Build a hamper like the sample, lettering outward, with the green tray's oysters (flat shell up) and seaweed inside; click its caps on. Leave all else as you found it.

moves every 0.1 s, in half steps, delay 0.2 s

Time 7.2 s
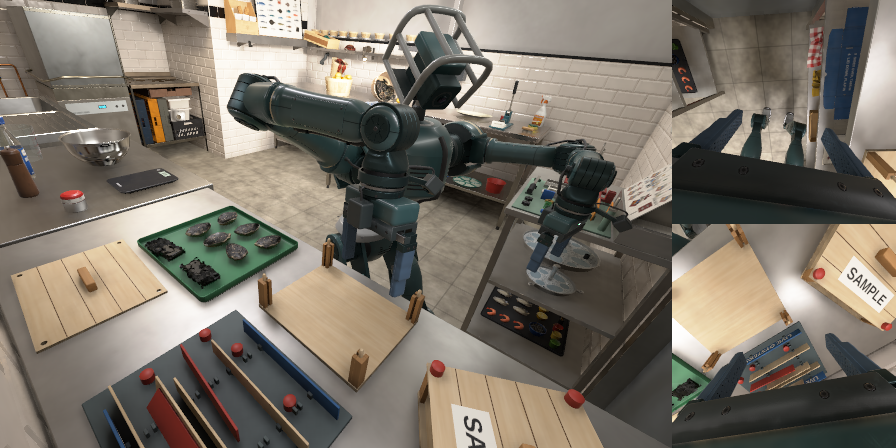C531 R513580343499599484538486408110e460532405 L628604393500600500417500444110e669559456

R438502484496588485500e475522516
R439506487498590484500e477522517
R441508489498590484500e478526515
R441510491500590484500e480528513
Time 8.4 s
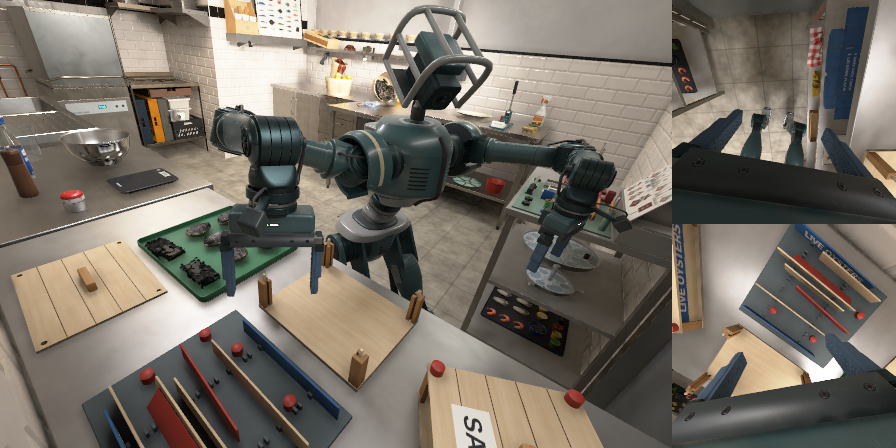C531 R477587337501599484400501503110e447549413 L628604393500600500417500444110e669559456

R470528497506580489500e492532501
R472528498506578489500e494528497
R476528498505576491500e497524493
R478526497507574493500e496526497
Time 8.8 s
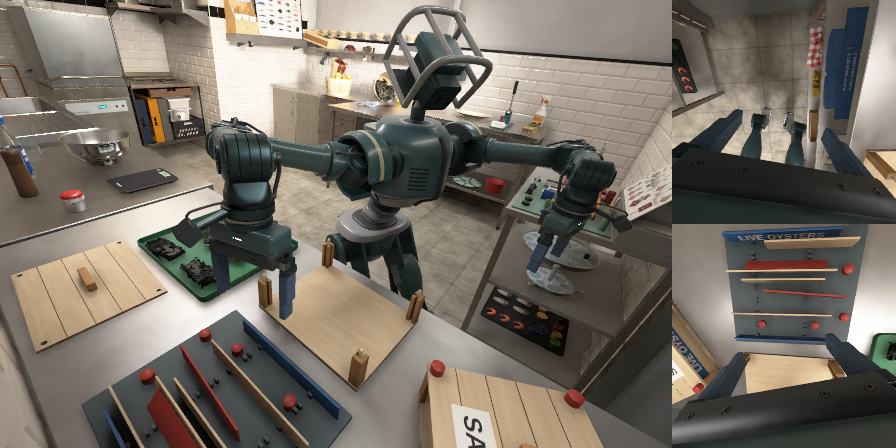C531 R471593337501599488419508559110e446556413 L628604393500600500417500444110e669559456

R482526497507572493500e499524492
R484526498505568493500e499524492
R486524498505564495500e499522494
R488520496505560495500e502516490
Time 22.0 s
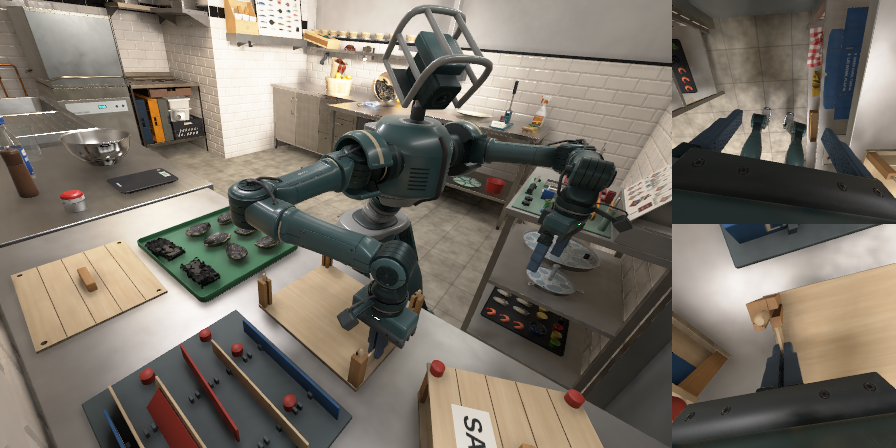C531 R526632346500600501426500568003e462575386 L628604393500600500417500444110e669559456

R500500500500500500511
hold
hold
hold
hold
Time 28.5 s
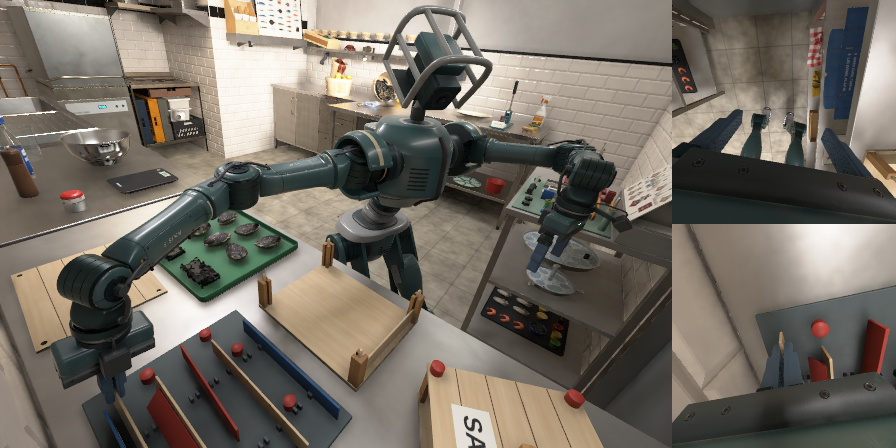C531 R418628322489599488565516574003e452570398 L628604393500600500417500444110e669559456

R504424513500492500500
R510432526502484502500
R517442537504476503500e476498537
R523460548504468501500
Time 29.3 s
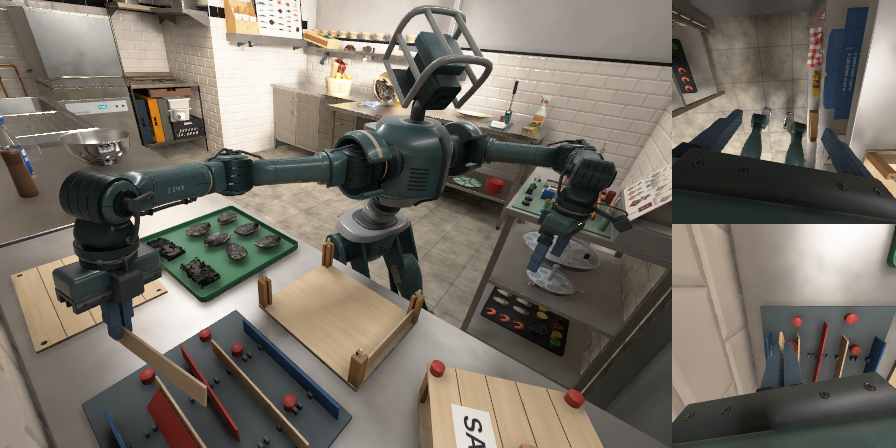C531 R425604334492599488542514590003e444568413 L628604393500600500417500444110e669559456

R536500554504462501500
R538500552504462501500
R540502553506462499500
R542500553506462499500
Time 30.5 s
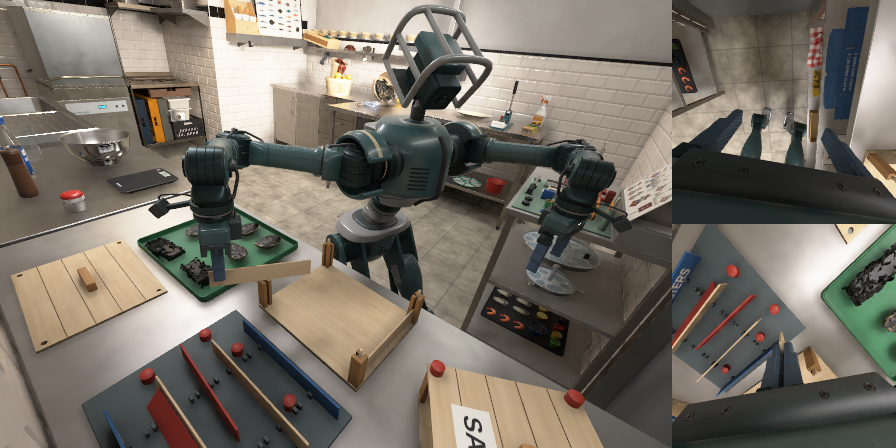C531 R452604367499600495461504592003e439565443 L628604393500600500417500444110e669559456

R556502557506462499500
R558502557506464501500e500510526
R554506555504466501500
R539516538504476499500
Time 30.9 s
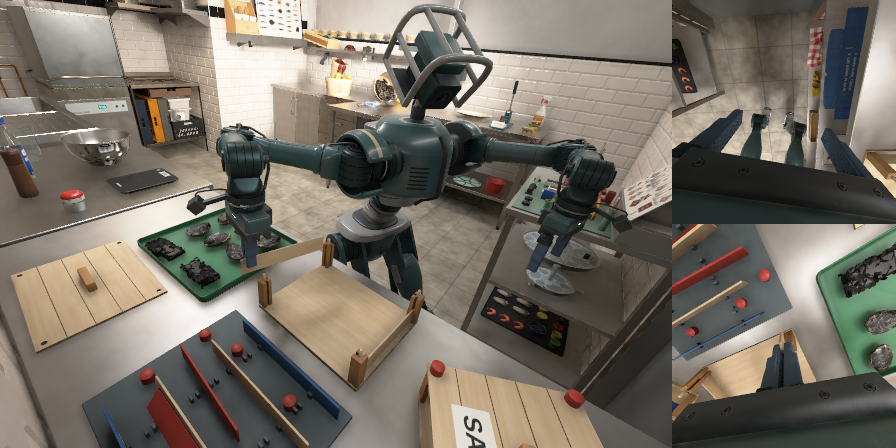C531 R464605379500600498437501578003e439565450 L628604393500600500417500444110e669559456

R519524519502488498500
R505518505
hold
R500500500
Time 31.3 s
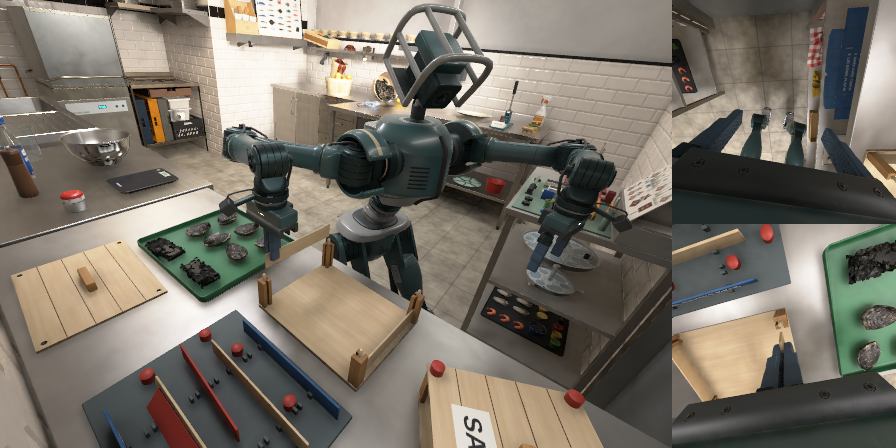C531 R471608386500600500426500567003e440566453 L628604393500600500417500444110e669559456

hold
hold
R496502497502500500500
R494506497
R496512497502500502500
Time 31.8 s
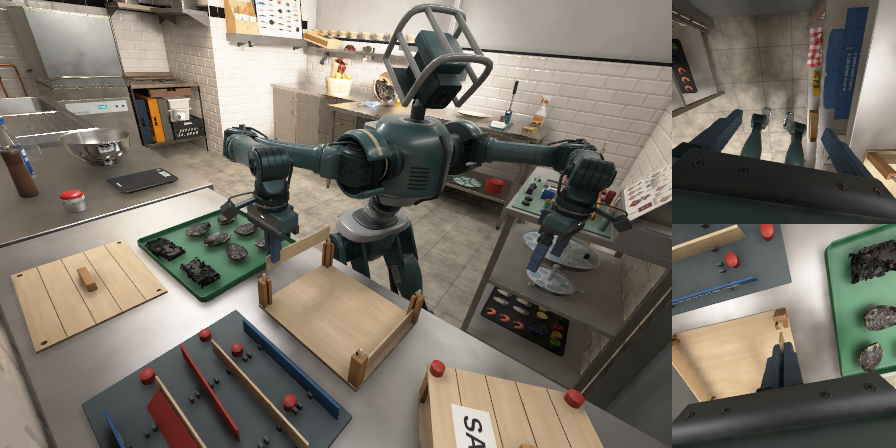C531 R471608386500600500426500568003e440566453 L628604393500600500417500444110e669559456

R498518500
R500522500
R500522500
R500522500
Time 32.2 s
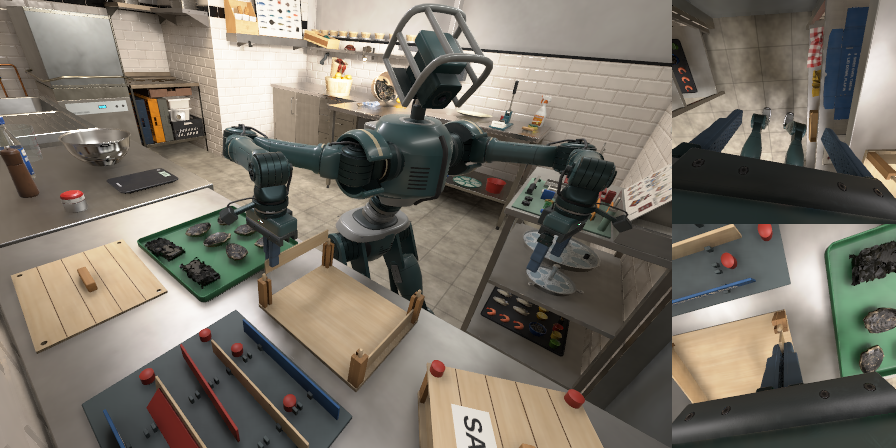C531 R470612385499600501426499568003e440566453 L628604393500600500417500444110e669559456

R500520500
R500512500
hold
hold
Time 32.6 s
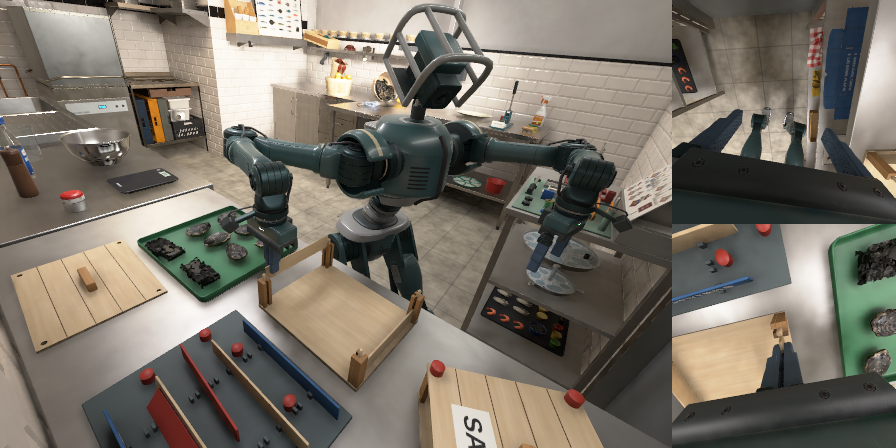C531 R470616385499600501426499568003e440566453 L628604393500600500417500444110e669559456

R500512500e500510498
R500528500
R500544500500500498500
R500552500
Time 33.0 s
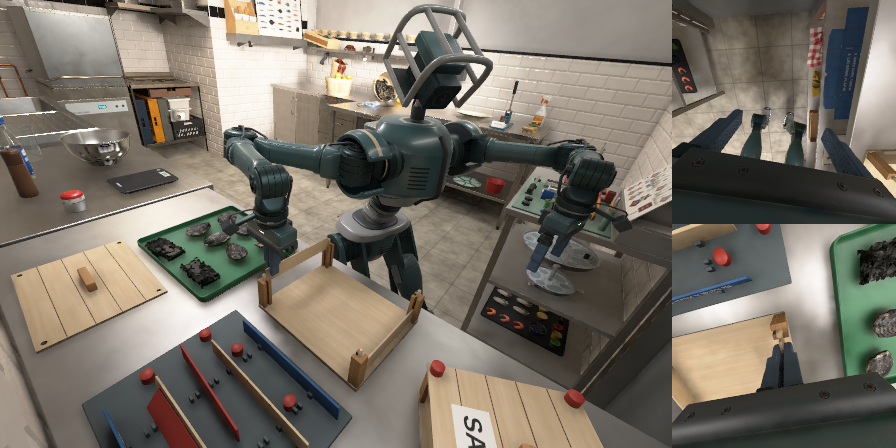C531 R470619385499600501426499568003e440567453 L628604393500600500417500444110e669559456

R500550500
R500544500
R502532500e501506496
R502520500e498508502
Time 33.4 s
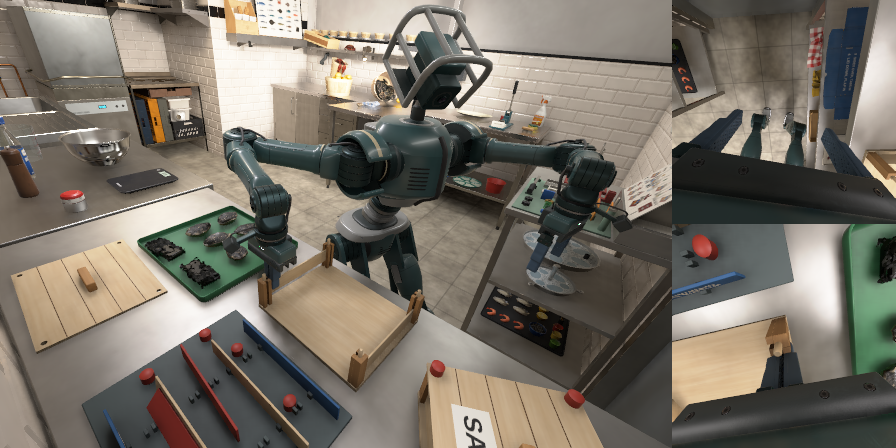C531 R470629385499600501426499568003e440567453 L628604393500600500417500444110e669559456

R500508500
hold
hold
R500500500
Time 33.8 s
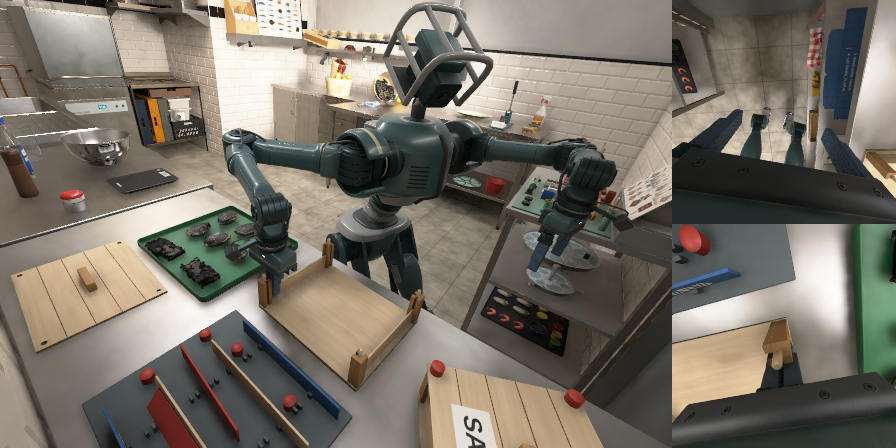C531 R470632386499600501426499568003e439568453 L628604393500600500417500444110e669559456

R500500500500500500511
hold
hold
hold
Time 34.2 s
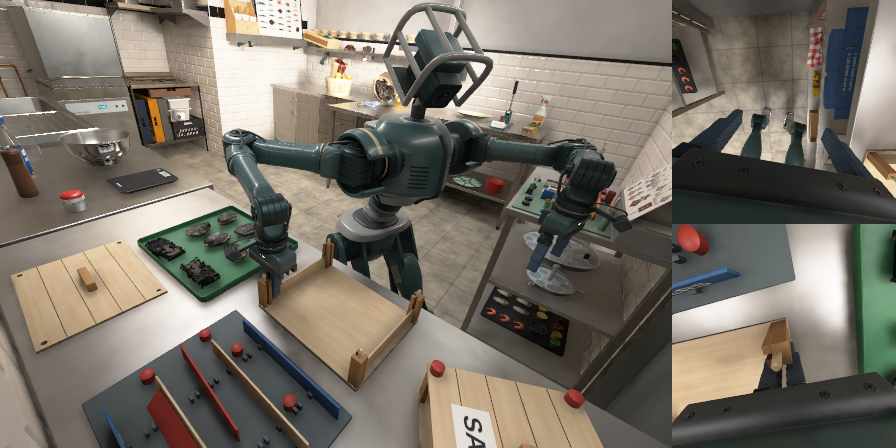C531 R470632385499600501426499568014e439568453 L628604393500600500417500444110e669559456

hold
hold
R500482500
R500462502
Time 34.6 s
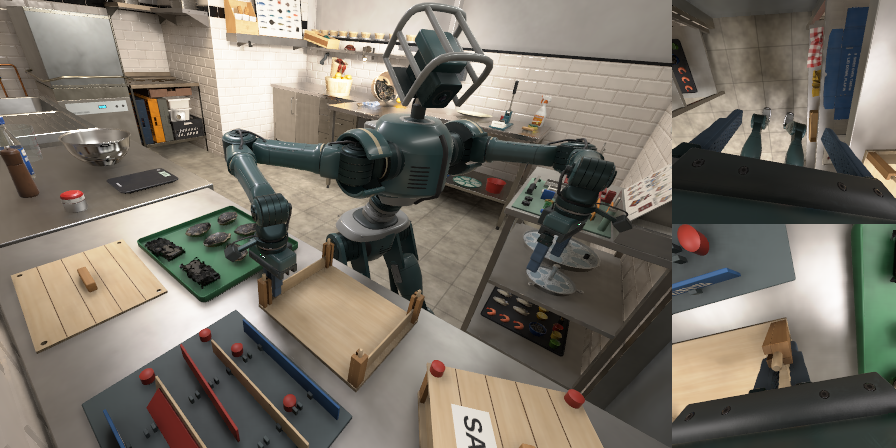C531 R470632385499600501426499568014e439568453 L628604393500600500417500444110e669559456

R500438502
R500422500e500496502
R500412500e501496492
R496412497500502500500e500492488
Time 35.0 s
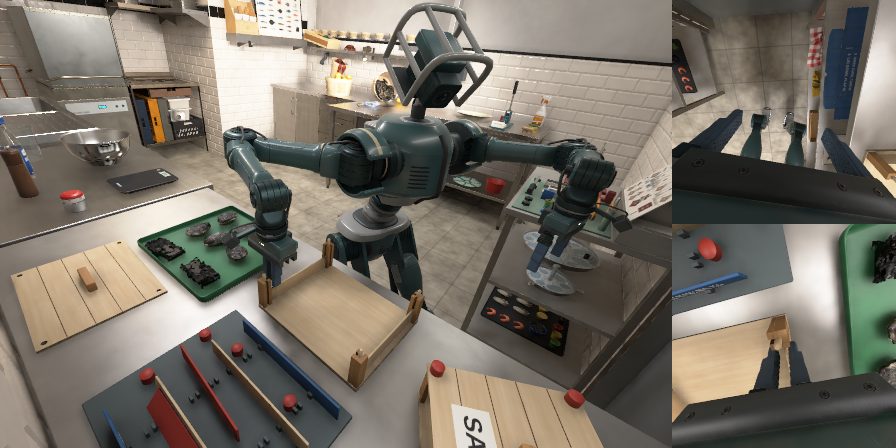C531 R470620386500600501426499568014e440567454 L628604393500600500417500444110e669559456

R488420484502516500500e498484475
R477436466500534500503e499472467
R468464446500552500500e500468460
R461486435500564500500e503464456
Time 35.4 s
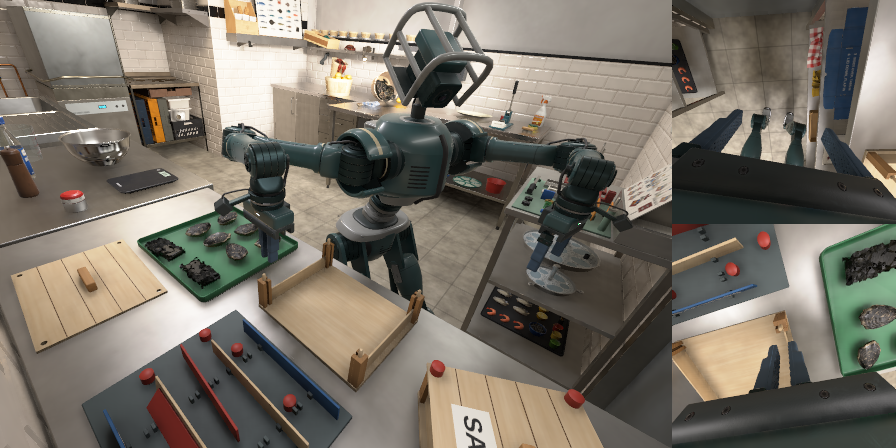C531 R468603382500600501435499576015e439564449 L628604393500600500417500444110e669559456

R458498433500568500500
R456500433500570500500
R456500431498570500500
R456500431498568502503
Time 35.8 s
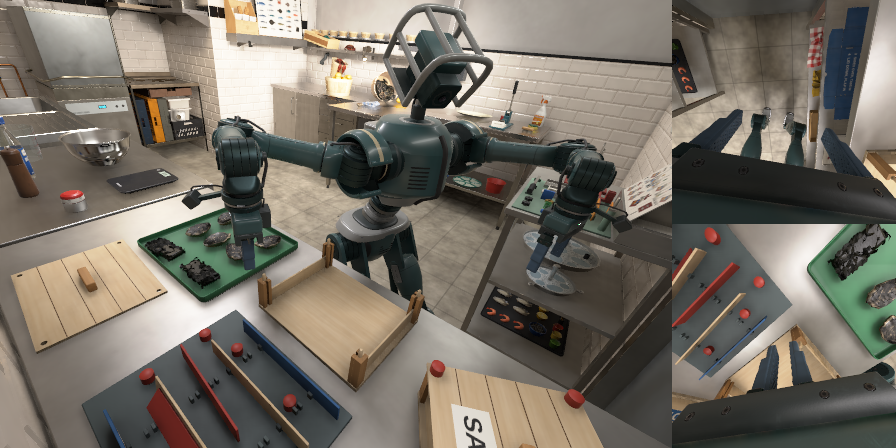C531 R459601369500600501478499598017e440558440 L628604393500600500417500444110e669559456

R456500431498568502500e507500444
R456500433500568500500e507510440
R456502433500568500500
R456508433498568502500
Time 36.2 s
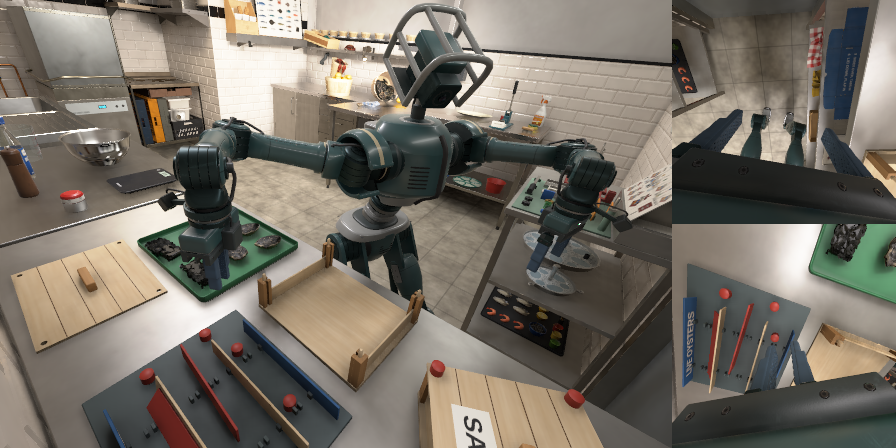C531 R449601354501600501528499596020e441558428 L628604393500600500417500444110e669559456

R461528439498562502500
R467548448498552500503
R479570468500532500500
R492578487
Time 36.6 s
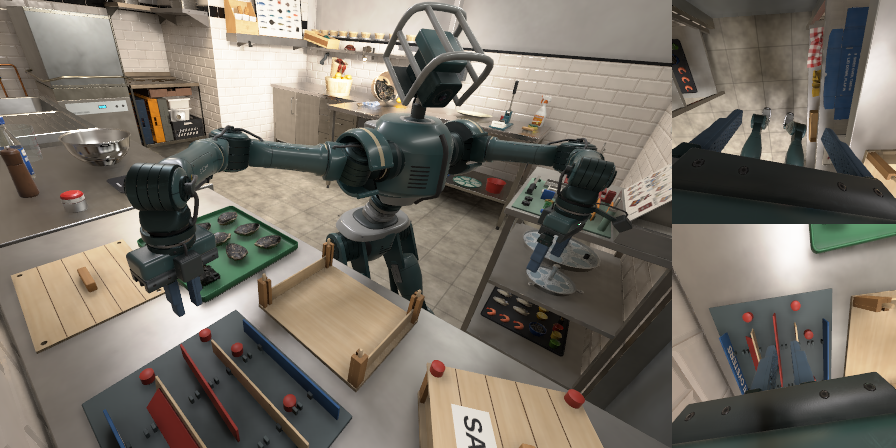C531 R441607342501600500567499574023e444560416 L628604393500600500417500444110e670559456

R498566498
R500546500
R500524502
hold
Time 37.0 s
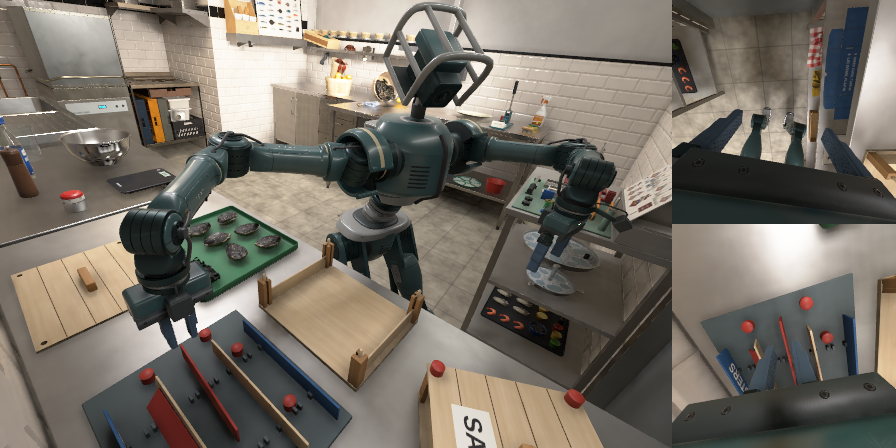C531 R439620340500600500571500571023e444560415 L628604393500600500417500444110e670559456

hold
hold
R500498500500502500500
hold
R500500500
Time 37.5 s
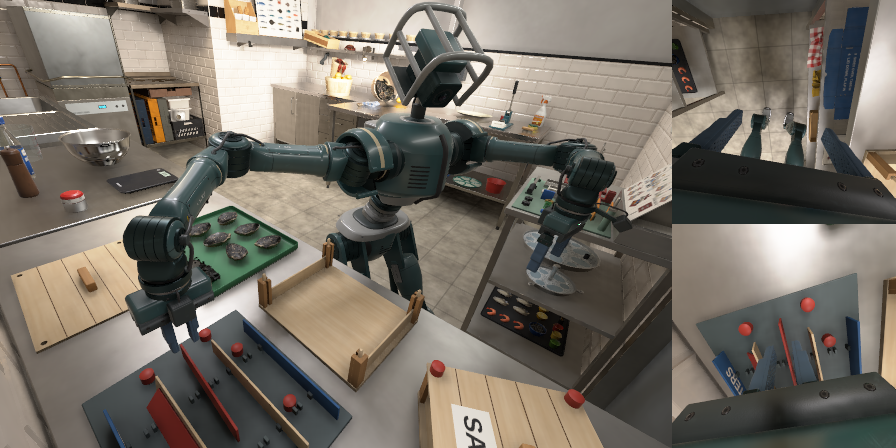C531 R439621340500600500571500570023e444560415 L628604393500600500417500444110e670559456

hold
R500504500500500500492
R500514498
R502528498e500510498
R500538498
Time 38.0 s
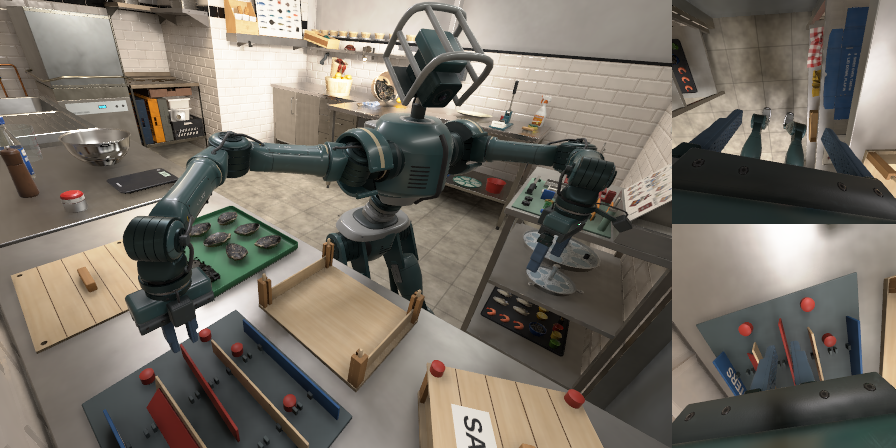C531 R439622340500600500571500570015e444560415 L628604393500600500417500444110e669559456

R500540498
R500538500
R500530500
R500516500
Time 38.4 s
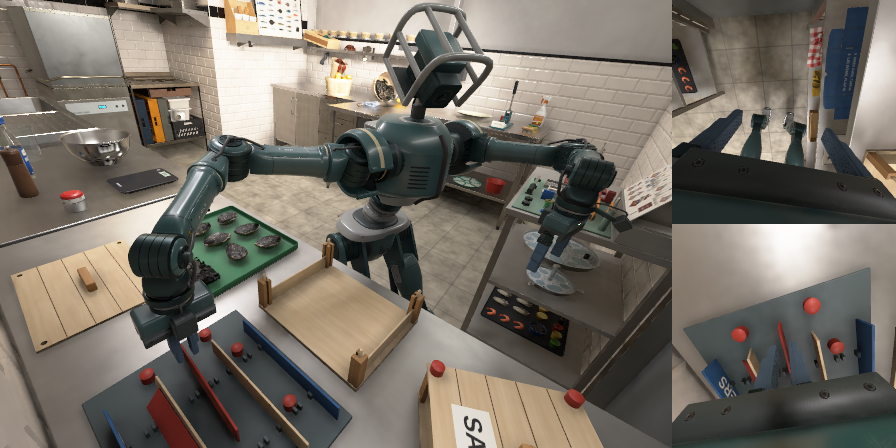C531 R440630340500600500571500570015e444562414 L628604393500600500417500444110e669559456

R500506500
hold
R500500500500500500485
hold
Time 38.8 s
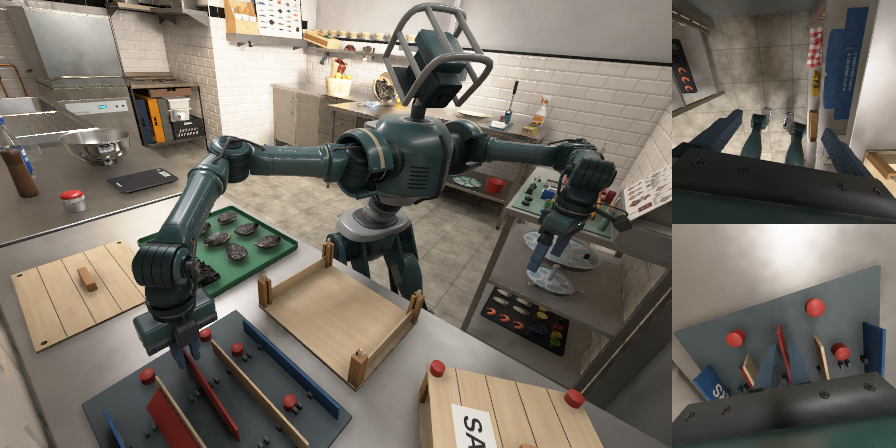C531 R439633340500600500571500570015e445562413 L628604393500600500417500444110e669559456

hold
hold
hold
hold
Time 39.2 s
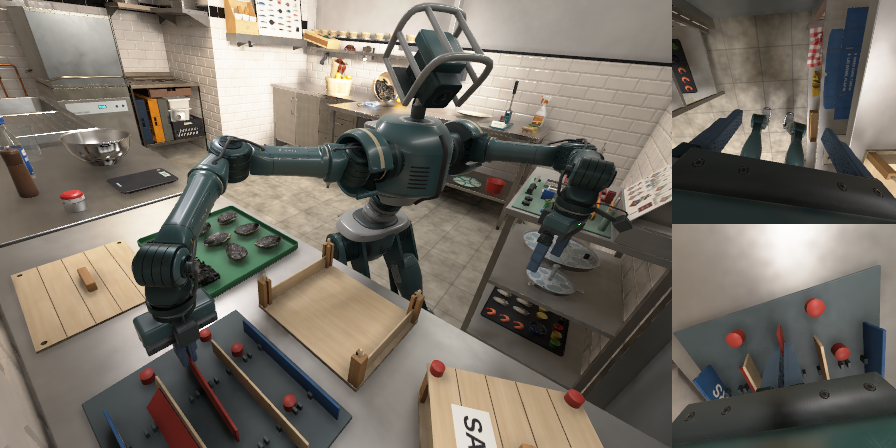C531 R439633340500600500571500570003e445562413 L628604393500600500417500444110e669559456

R500482500
R500462500
R500440502
R500428502
R501424506500494500500
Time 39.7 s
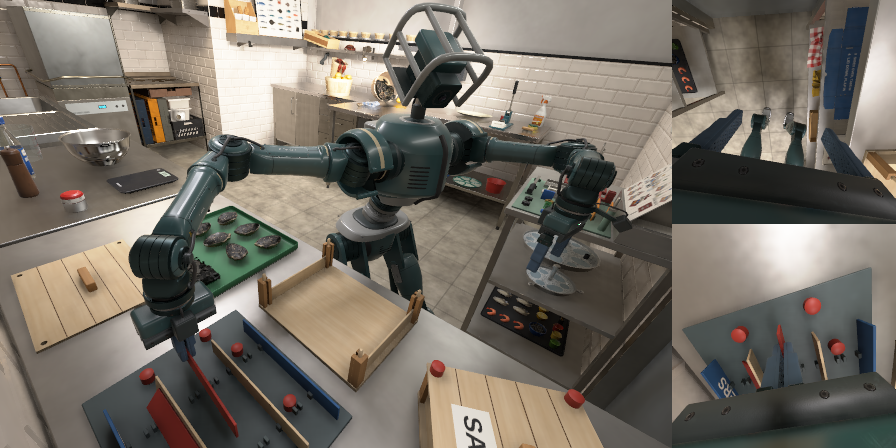C531 R440626340500600500571500570003e444561414 L628604393500600500417500444110e669559456

R502426512500488500500e495494517
R506434525500476500500e492496525
R510444538500466500500
R516462553500452500500
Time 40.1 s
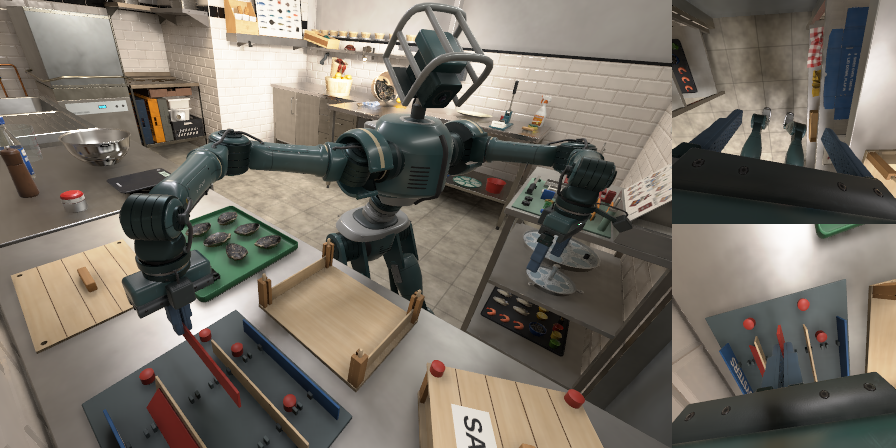C531 R440610343500600500564500577003e443560418 L628604393500600500417500444110e669559456

R521478562500442500500
R526492565500436500500
R533498564502434500500e490502555
R539502563502436500500
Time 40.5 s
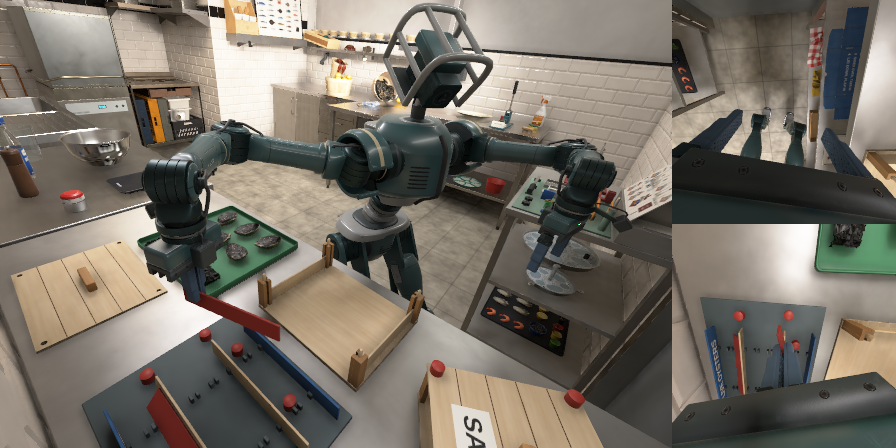C531 R445604355500600499529501596003e441557430 L628604393500600500417500444110e669559456

R543502561500436500500
R547500564500436500500
R551500564500436500500
R555500565502434500500e499512546
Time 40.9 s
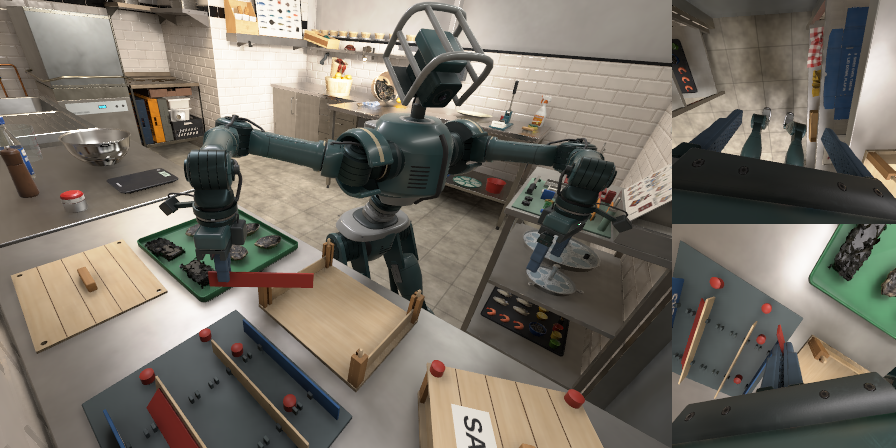C531 R454605368499600499482500598003e440557442 L628604393500600500417500444110e669559456

R559500566502436498500e500518542
R561500564502440498500
R558502559500446500500
R540514541500462500500
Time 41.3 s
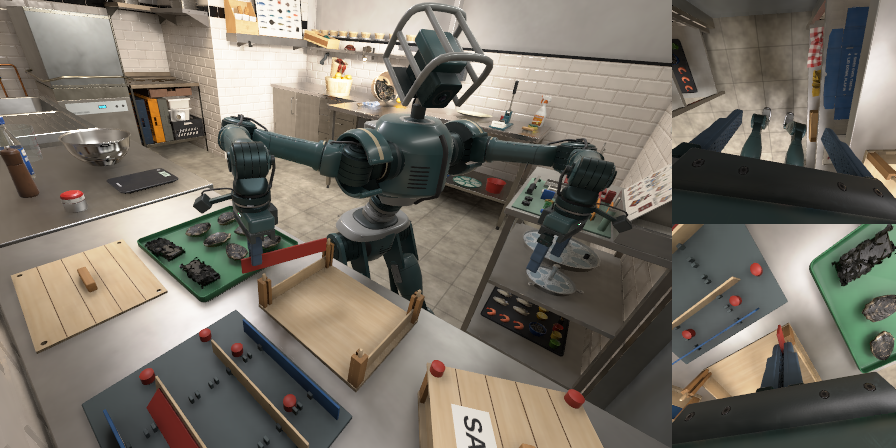C531 R466605381500600500440500580003e440559451 L628604393500600500417500444110e669559456

R519524521500482498500
R505518507502494498500
hold
hold
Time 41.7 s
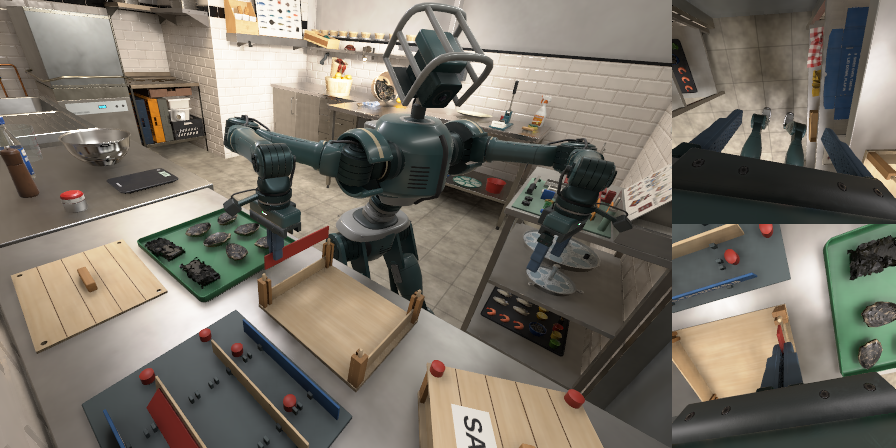C531 R472608387500600500426500567003e440561455 L628604393500600500417500444110e669559456

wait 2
R500504500
R500510500502500502500
R500516500
R500518500
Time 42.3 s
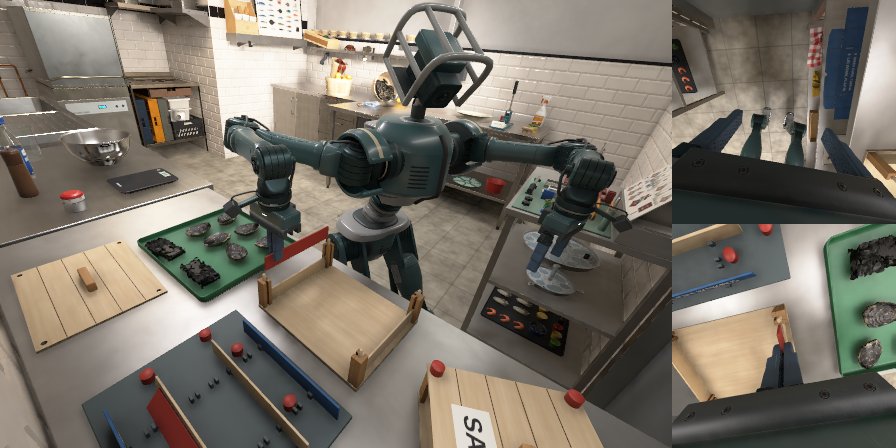C531 R472609387500600500426500567003e440560455 L628604393500600500417500444110e669559456

R500520500
R500522500e498512500
R500522500e498512502
R500520500e500504500
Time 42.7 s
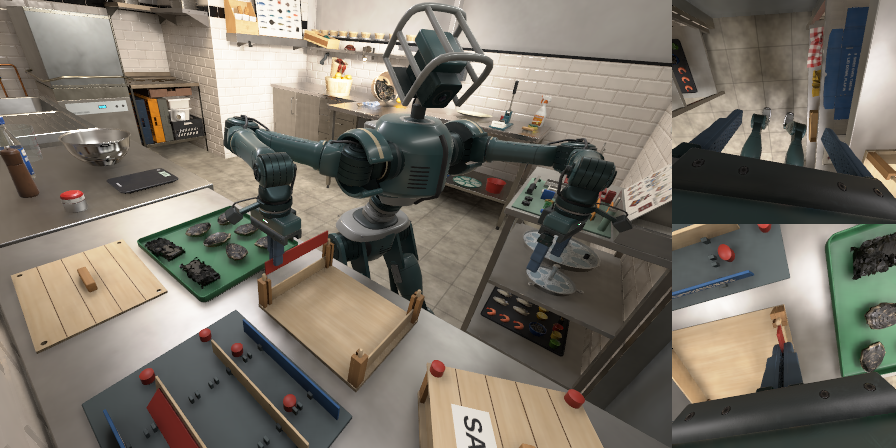C531 R472613387499600501426498567003e440561454 L628604393500600500417500444110e669559456

R500512500
R500504500
hold
R500500500
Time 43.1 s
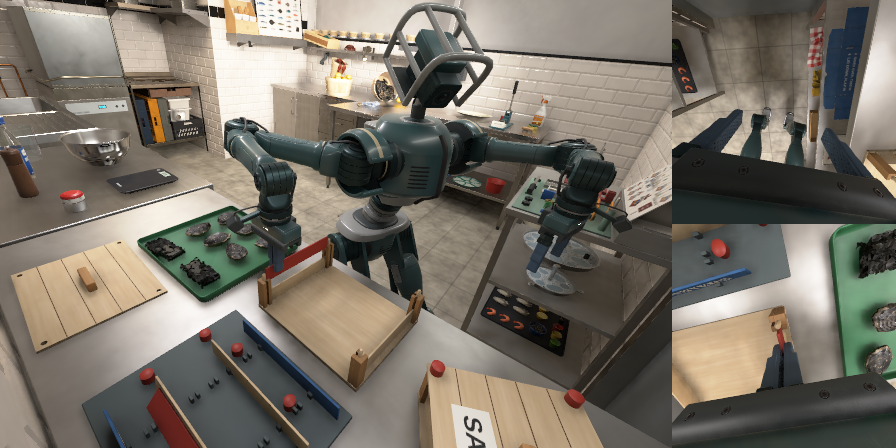C531 R472616387499600501426498567003e440562454 L628604393500600500417500444110e669559456

R500502500
R500510500
R500518500
R500526500
R500528500
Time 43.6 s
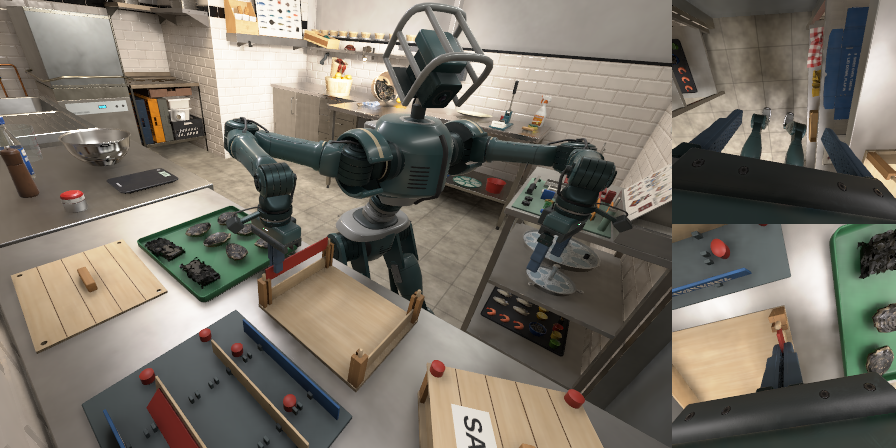C531 R472617387499600501426499567003e440562454 L628604393500600500417500444110e669559456

R500522500
R502514500
R500508500
hold
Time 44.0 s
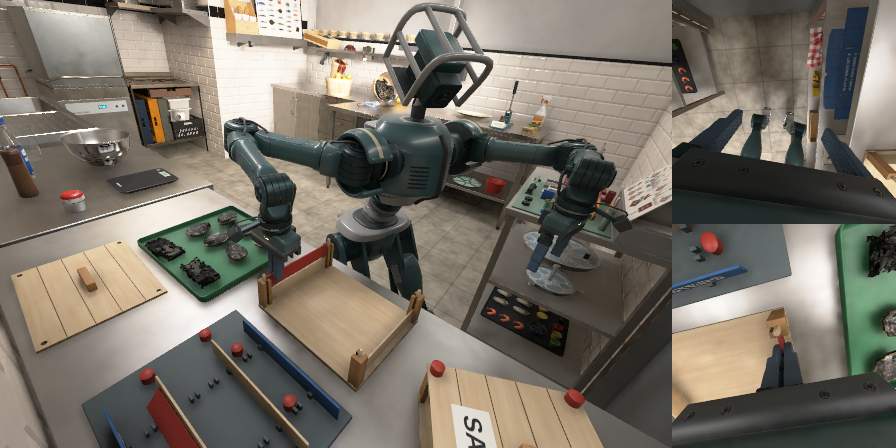C531 R472623387499600501426498567003e440562454 L628604393500600500417500444110e669559456

R500500500
hold
R500500500500500500511
hold
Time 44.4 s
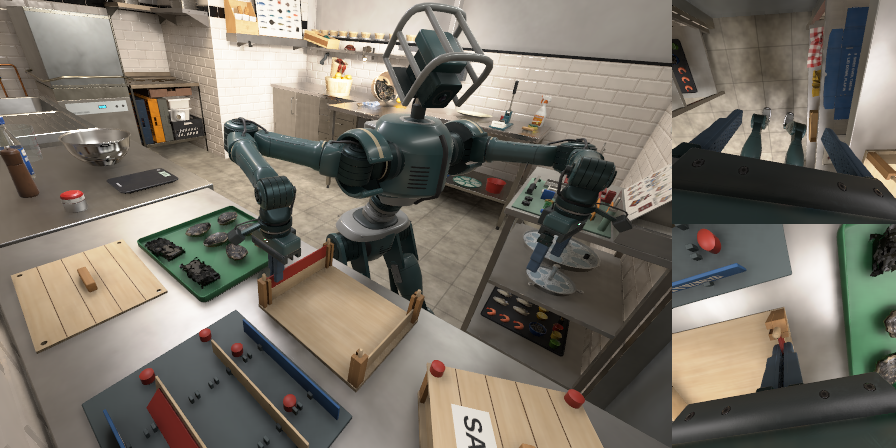C531 R472623387499600501426498567003e440562454 L628604393500600500417500444110e669559456

hold
hold
hold
hold
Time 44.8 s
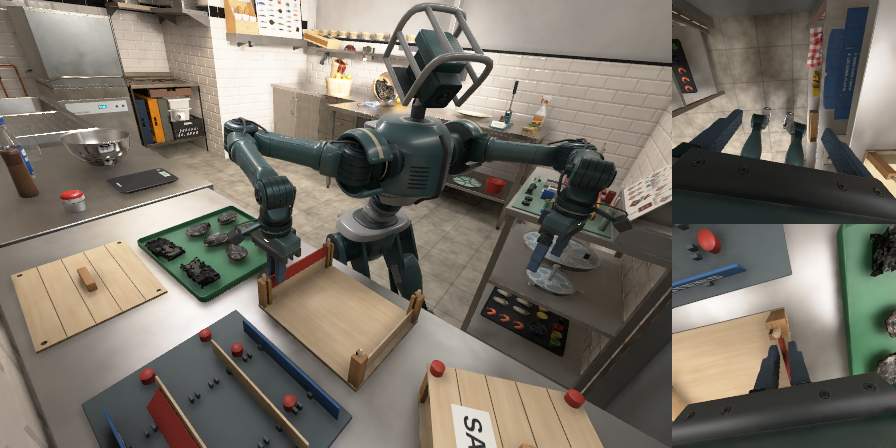C531 R472623387499600501426498567014e440562454 L628604393500600500417500444110e669559456

R500482500
R501464496500498500500
R503450480500488500500e497502477
R511448457500474500503e493506450
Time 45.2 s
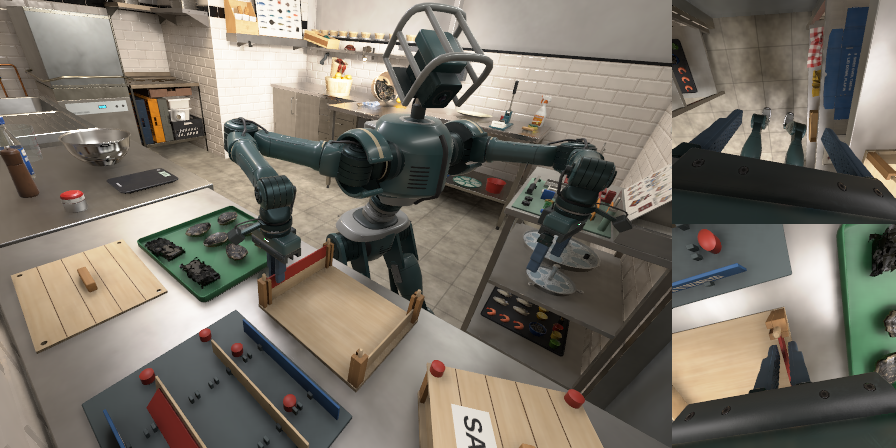C531 R472621387499600501426499567014e440561454 L628604393500600500417500444110e669559456

R517466428500456500500e495504416
R522488406500444500500e500506393
R524498394500438500500e507510386
R525500392498436500500e517512387
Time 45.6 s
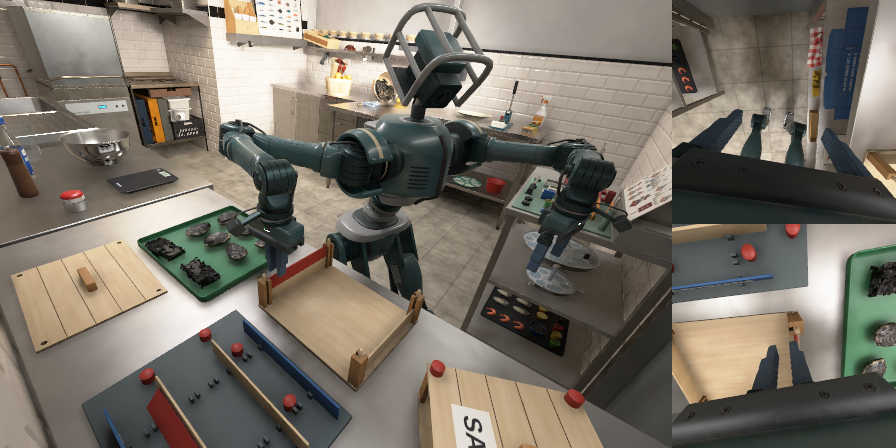C531 R474612376499600501412499548017e439562438 L628604393500600500417500444110e669559456

R525500392498436500500e525514392
R524500394498436500503
R524500394498434500500
R525500392498434500500
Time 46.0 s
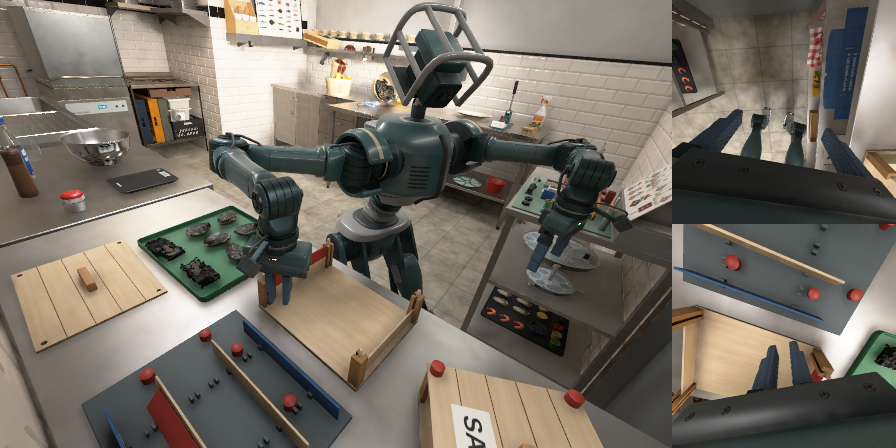C531 R479612353500600501400500504018e443565415 L628604393500600500417500444110e669559456

R525500392498436500500
R525500392498436502500
R522502396498438502500
R521508404498444500503
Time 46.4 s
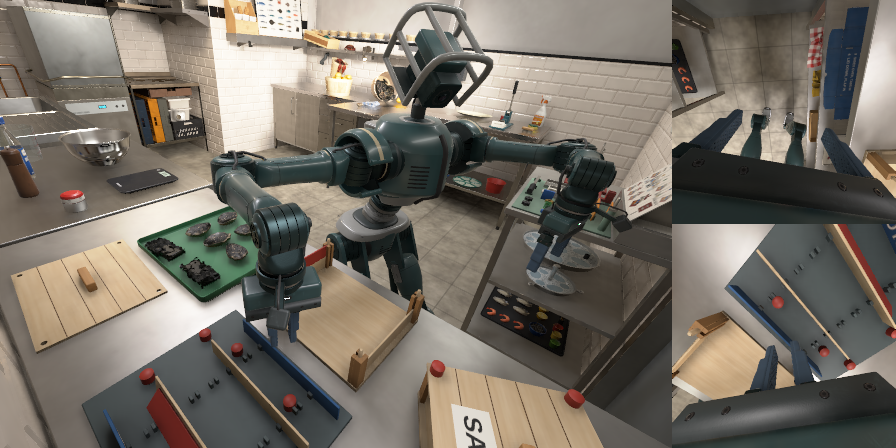C531 R484612331500600501410501457020e454569395 L628604393500600500417500444110e670559456

R515522427498458500500
R509538455498472502500
R501542478498486502500
R499536492
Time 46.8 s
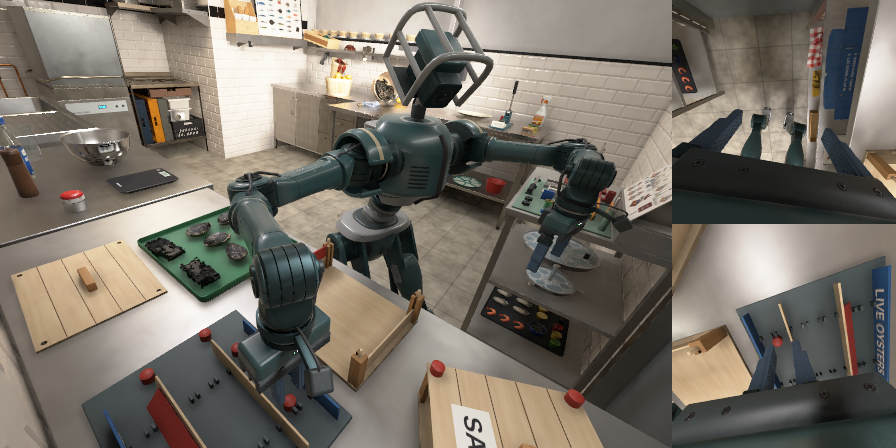C531 R488615314500600501431501428023e466573383 L628604393500600500417500444110e670559456

R498522498
hold
hold
hold
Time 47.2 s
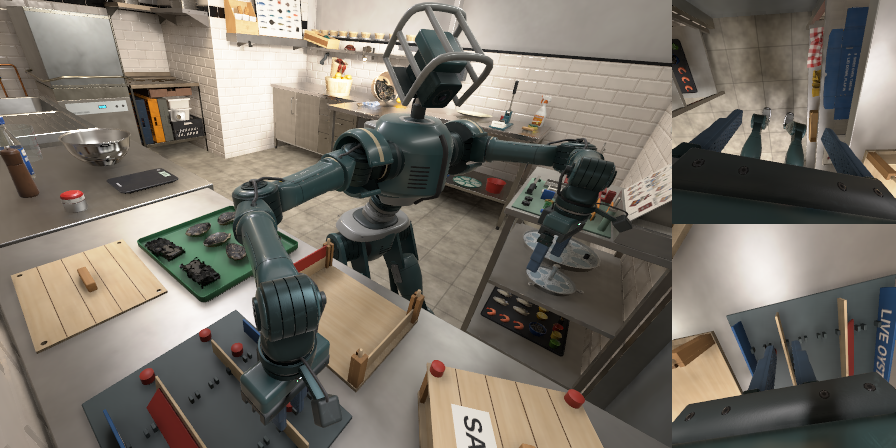C531 R488622312500600501434500425023e466574383 L628604393500600500417500444110e669559456

hold
R500512502500500500492
R501528504
R501540504
R501542504
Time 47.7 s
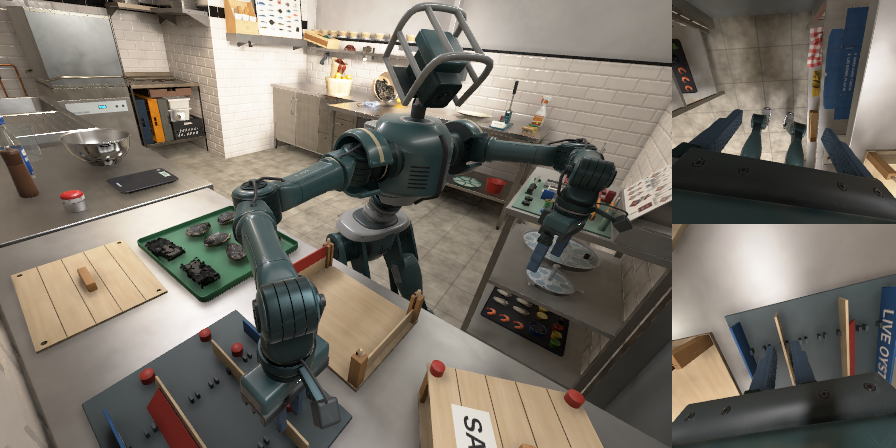C531 R488624312500600500434500425015e465574383 L628604393500600500417500444110e669559456

R500538502
R500530500
R500518500
hold
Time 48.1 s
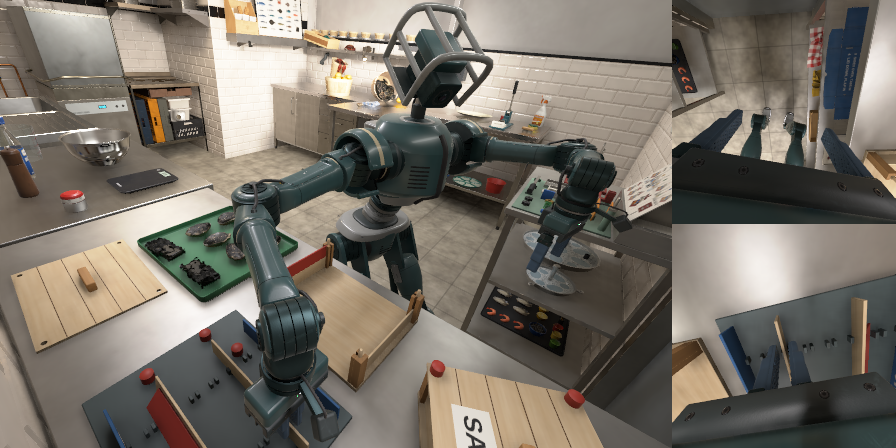C531 R488632313499600500434500425015e465575384 L628604393500600500417500444110e669559456

hold
R500498500500498500485
hold
hold
hold
